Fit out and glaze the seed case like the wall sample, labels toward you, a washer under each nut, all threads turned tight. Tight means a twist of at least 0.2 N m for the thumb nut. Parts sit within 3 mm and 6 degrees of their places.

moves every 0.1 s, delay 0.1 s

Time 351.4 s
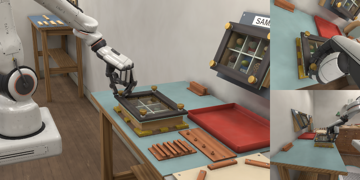C520 R488615577500600500598500479021t522546677i534588678m509588678r486557594l470556584e396499511

R501500500500543500500t502522493i499490497m499490496l501501496
R501500501500550500500r500500496l501501496
R501500501499552501500t503521493i498490497m499491497r500500496l501501496
R502500501499553501500r499500496
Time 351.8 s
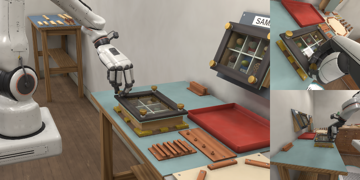C520 R488615577501600501565500424016t520549676i534586678m509586677r486557589l470557580e407499525

R502500500500553501500r499501496l500501497
R502500500500553501500r500501496l500501497
R502500499500553501500
R501500499501554501500r500501496l500501497
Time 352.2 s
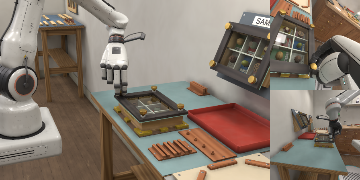C520 R488615578501600500489500401016t520550676i533586678m508586677r486558584l470558576e422504542

R501500499501554501500
R501500498501553501500
R501500498501552501500t503519494r499502498l500501499
R500500498502552501500
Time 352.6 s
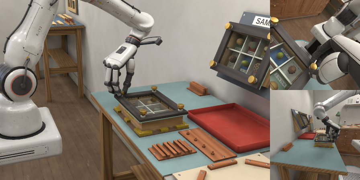C520 R489615577501600499420500440016t521550676i533587678m508586677r486558581l469559573e436510545

R500500498502551500500
R500500498502533500500
R500500499502511500500
hold
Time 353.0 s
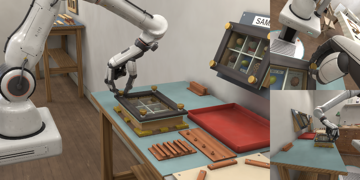C520 R489615577500600500400500497016t521550676i534587678m508586677r485560580l469560573e440510539

hold
R499500499t501510497i499494498m500495498
R499499499500497500500t500501500i500499500m500499500
R499499499500494500500t500499500i500501500m500501500
R499500500500488499500t500499500i500502500m500502500
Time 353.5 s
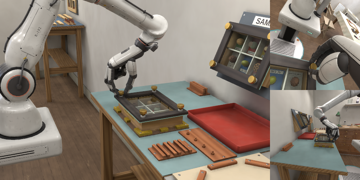C520 R489615577500600500400500495017t521549676i534587678m508586677r485560580l469560573e440509538

R499500500500472499500t500499500i500502500m500503500
R499499500500455500500t500498500i500503500m500503500
R499499501500448500500t500494500i500505500m500505500r500498503l500499502
R499499501499447499500t500493500i500503500r500498509l501497507
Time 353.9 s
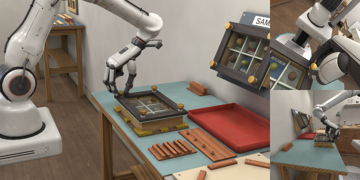C520 R489615577500600501411501455022t521546677i534590678m508589677r485560580l469560573e438510543

R498499500499446499500t500495500l500498505
R498499500499446499500r500499505l501498507
R498498500499446499500r500500503l500500504
R498498499499446499500r500500503l501500502
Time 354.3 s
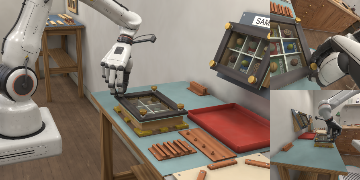C520 R489615578500600502472502404032t521540677i534593678m508593677r486558588l469557579e428506544

R498498498499446499500m501500500r500500503l501500502
R499498498500446499500r500500503
R499498498500447499500r500500503
R499498498500447499500l500499501
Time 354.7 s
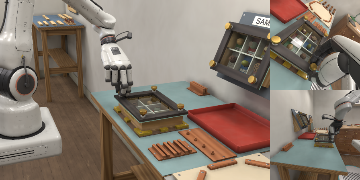C520 R488615578499600501552501414032t521540677i534593678m509593677r486557592l469557583e412500532

R499499498501449499500l500499501
R499499498501451499500
R498498498501467499500
Rl501500501
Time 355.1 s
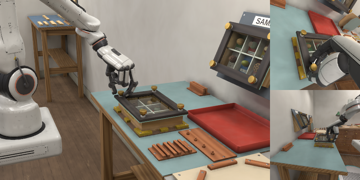C520 R488615577499600500597501476032t521540677i534593678m509593677r486557594l469556584e397499513

hold
hold
Rt500502500i500498500m500499500
R500501499500502500500t500505500i500495500m500496500
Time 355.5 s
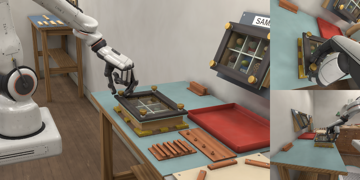C520 R488615577500600501599500486032t521540677i534593678m509593677r486557594l470556585e394499510

Ri500495500
R500500500500503500500t500504500i500495500m500496500
R500499500500506500500t500504500i500496500m500496500
R500500500500511500500m500496500
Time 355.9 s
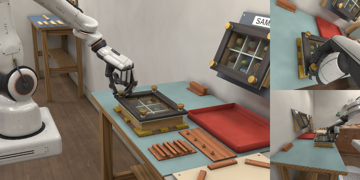C520 R488615577500600501598500482022t521545677i534587678m509589678r486557594l470556585e395499511

R500500500500526500500t500502499m499499499r500500499l500500499
R500500500500542500500t501509497i499495498m499496498r500500497l500500497
R501501501499550500500t502517494i498491496m499493496r500500496l501500496
R501501501499553501500t502519494i498490496m500491497r500500496l501501496
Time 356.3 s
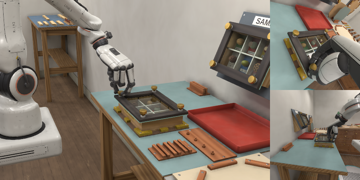C520 R488615577501600501579500439017t521548676i534586678m509587677r486557592l470556583e403498519

R501500500500554501500t503519494i498489497r500500496l501501496
R501500500500553501500i498489497r500500496l501501497
R501501500500553502500r500501496l501501497
R501501499500553502500r500501496l500501497
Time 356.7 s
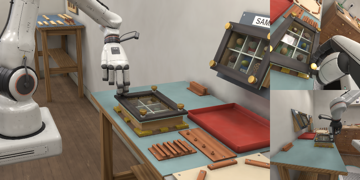C520 R488615578501600501509501400016t521549675i534585678m509587677r486557587l470557578e419502538

R501501499500554501500
R501501499500554501500t502518494r500501496l500501497
R500501499501553501500
R500501498502553501500r500501497l500501497
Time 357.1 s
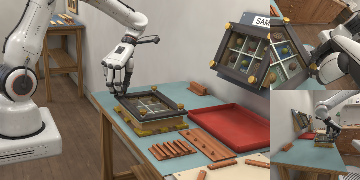C520 R489615577501600499433500425016t521549675i534585678m509587677r486558583l470558575e433509546

R500501498502553501500r499501497
R500501498502551500500
R500500498502534500500r499502499
hold
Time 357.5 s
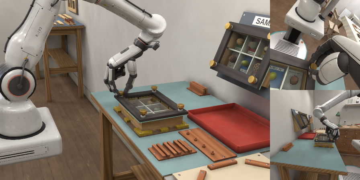C520 R489615577500600499400500492016t521549675i534585678m509587677r486559580l469559572e440510540

hold
R499500500501499500500t502514496i498491497m500493497r500501499
R499500500500498500500t501505499i499497499m500497499r500500499
R499500500500495500500t500499500i500501500m500501500r500499500
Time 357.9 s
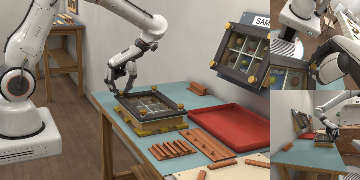C520 R489615577500600500400500495016t521549676i534585678m509587677r486561580l469559572e440509538

R499500500501489500500
R499500500501472499500t499499500i500502500m500502500
R499500501500454499500t499499500i500502500m500503500
R499499502499447500500t499496500i500505500m500505500r500500501l500499501
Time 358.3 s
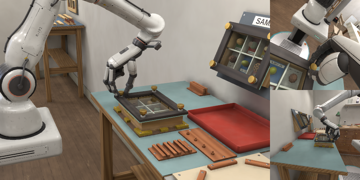C520 R489615577500600502406501465021t522546676i534588678m509588677r486560580l469559572e439510541

R499499501499446500500t500494500i500505500r500499506l501498505
R499499500499445499500i499504500r500499505l500498504
R499499500499446499500r500498510l501498508
R498498500499446499500r500499507l500499505
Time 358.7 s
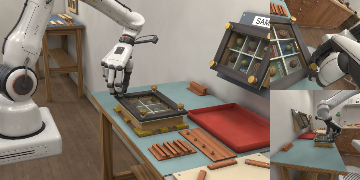C520 R489616578500600501462501407031t521541676i534593678m509593677r486558585l469557577e431508545

R498498499500445499500r500499506l501500504
R499498498500447499500m500500501r500500503l501500502
R499498498500446499500r500500502l501500502
R499498498500446499500r500500502l500500502
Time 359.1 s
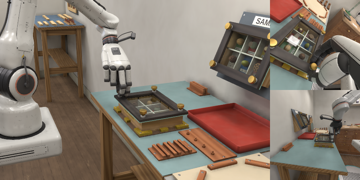C520 R488616578499600501542501409032t521540676i533593678m509593678r486557592l470556582e416501536

R499498498500446499500l500500502
R499498498500449499500
R499498498501451499500l501499501
R499498498501468499500
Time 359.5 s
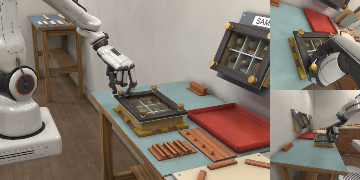C520 R488615577499600500595501468032t521540676i533593678m509593678r486557594l469556584e401498517

R499498499501488498500
hold
hold
R500500499500501500500i500498500m500497500
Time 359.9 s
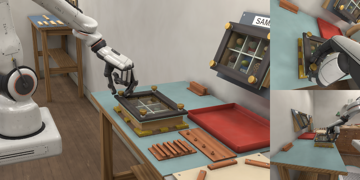C520 R488615577500600500599500487032t521540676i533593678m509593678r486557594l470555585e395499510

R500500499500502501500t500503501i500494500m500494500
R500500500500503500500
R500500500500503500500t500504501i500494500m500494500
R500500500500505500500t500505500i500496500m500499500
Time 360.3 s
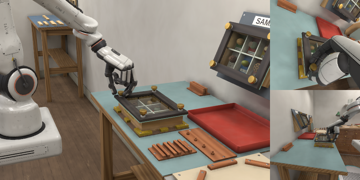C520 R488615577500600500599500484025t521543677i534588678m509589679r486557594l470555585e395499511

R500500499500511500500t500503499i500498499m500497498
R500500500500526500500t501508497i499496498m500494497r500500497l500501498
R500500500500542500500t501514495i499493497m499491496r500500496l501500496
R500500501500550501500t502518494i498490497m499490496r500500496l501501496
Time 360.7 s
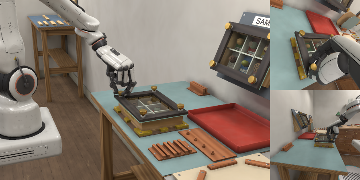C520 R488615577501600501589500455018t522547676i534586678m509587678r486557593l470556583e399498515

R500500501499550501500t502518494m499490496r500500496l501501496
R500500501499550501500i498490497m500489496r500500496l501501496
R501500500500550501500r500500496
R501500500500551501500i498489497r500501496l500501497
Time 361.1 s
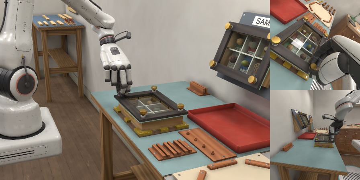C520 R488615577501600501534500406016t522549675i534586678m509586678r486557587l470557578e414501534

R501500500500550501500r500501496l500501497
R501501500500550501500
R500501500501550501500r499501496l500501497
R500501499502551501500
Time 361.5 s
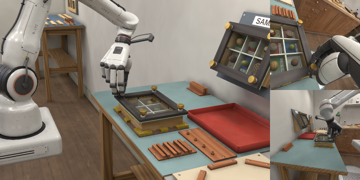C520 R489615577501600499459500409016t522549675i534585678m509586678r486558583l470558575e428507545

R500501499502551501500
R500500499501551501500r500502498l500501499
R500500499501546501500
R500501499502528500500
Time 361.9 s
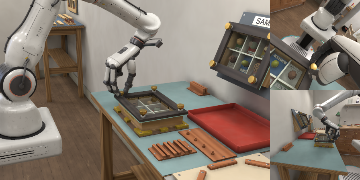C520 R489615577500600499407500463016t521548675i534585678m509586678r486559580l469559573e438510543

R500500500502510500500r499502499
hold
hold
R500500500501509500500
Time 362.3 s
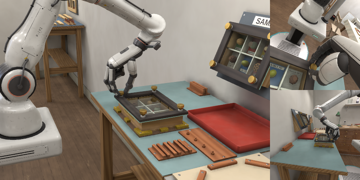C520 R489615577500600499402500479016t520548675i534584678m509586678r485561579l469560572e440510541

R500501500501517500500
R500500500501513499500
R500500500501505499500
hold
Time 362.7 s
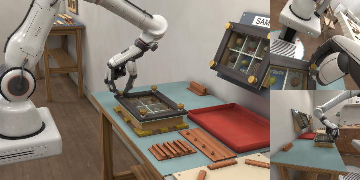C520 R489615576500600500400500496016t520548675i534584678m509586678r485561579l469560572e440509539

hold
R500500501501499500500t502509498i499496499m499494498
R500500501501498500500t500499500i500499500m500499500
R500500501501495499500i500501500m500501500
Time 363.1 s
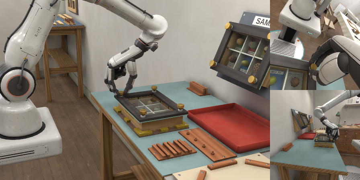C520 R489615576499600500400499495016t520548675i534584678m509586678r485561579l469560572e440509538

R500500501501489499500t500499500i500501500m500502500
R500500500500472499500t500498500i500502500m500502500
R500500501500455500500t500497500i499502500m500503500
R499499502500448500500t500494500i499506499m500505499r500498505l501497503
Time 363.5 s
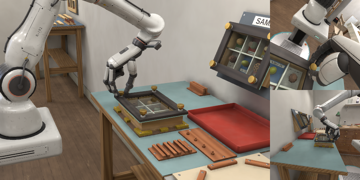C520 R489615577500600501407500464022t520545676i534588678m509589678r485561579l469560572e439510541

R499499501500446499500t501495501i499506499m500504500l500498504
R499499500499445499500t501497501i500506499r500498510l501497508
R499499500499445499500i500501500r500498507l500499505
R499498500499446499500t501500500r500500505
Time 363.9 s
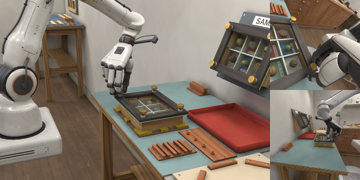C520 R489616578500600501462501407033t520540676i533595677m509593678r486558587l469556579e431508545

R498498499499446499500r500500503l501500502
R498498498499446500500r500500503l501500502
R499498498500445500500l501500502
R499498498500445499500r500499502l501500503
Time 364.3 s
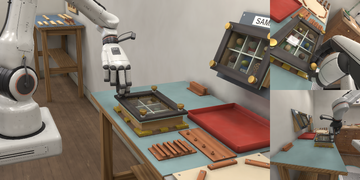C520 R488616578499600500542501409032t521540676i533593678m509593678r486558592l469556582e417501537

R499498498500446499500
R499498498501448499500
R499498498501451499500l500499501
R499498499501468499500
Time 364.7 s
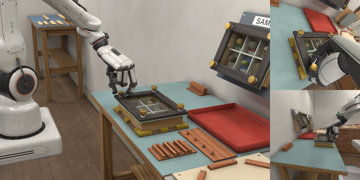C520 R488615577499600500594501467032t521540676i533593678m509593678r486557593l470556584e401498517

R499498499501487499500
hold
R500499499500500499500
hold
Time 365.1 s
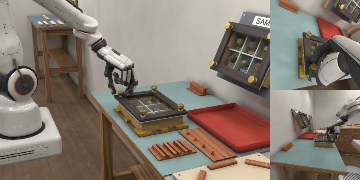C520 R488615577500600501599500486032t521540676i533593678m509593678r486557593l469555585e395499510

Rt500501500m500497499
Rt500504500i500495500m500494499
R500501499500501500500i500491501m500494500
R500501499500502500500t500504500i500497500m500496500
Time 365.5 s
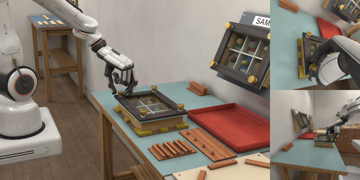C520 R488615577500600500599500486027t521542676i533591678m509589678r486557593l469555585e395499510

R500500499500503500500t500503500i500496500m500501500
R500500500500505500500t500503501i500500499
R500500500500508500500t500501500m500499500
R500500500500521500500t500504498i500497499m499496499r500500499l501501499
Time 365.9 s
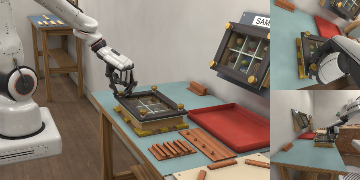C520 R488615577500600500598500479021t521546677i533587678m509589678r486557593l469555585e396499511

R500500500500536500500t501512495i499493498m499492497r500500496l501501496
R500500501500543500500t502520493i498490497m499490496
R501500501499545501500i498491497m500490496r500500496l501501496
R501500500499545501500i498491497r500500496l501501496
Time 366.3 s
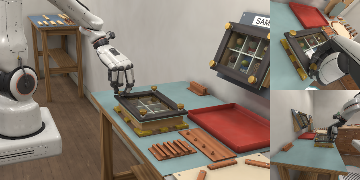C520 R488615577501600501574500433016t518549675i534585677m508586677r486557590l470556581e405498522

R501500500500544501500t507517495r500501496
R500500500500530501500r500501496l500501497
Rm499488495r500501496l500501497
hold
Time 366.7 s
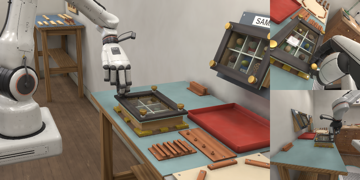C520 R489615578501600501530500405016t518549675i534584677m509588678r486558585l470558577e417501537

R498500499500500501500t508517495r500501496l500501497
hold
hold
R498500499500508500500t508517495r499502498l500501498
